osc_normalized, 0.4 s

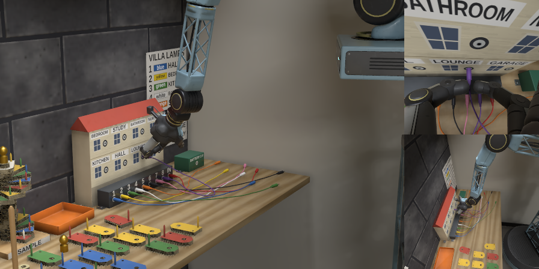R 785 -309 125, 53 -38 -76, -45 -88 13, 6, tips 0 -16 158, 30 125 156, 0 13 162, -30 126 156. Base. Camera 234 1792 709, 17 -96 -23, -98 -17 0

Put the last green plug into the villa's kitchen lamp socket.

[-0.546, -0.003, 0.133, 0.008, -0.001, -0.479, 0.78, 0.000, -0.014, 0.001, 0.000, -0.010, -0.002, 0.000, 0.016, -0.003, 0.000, -0.008, 0.008, 0.000, 0.000, 0.000]
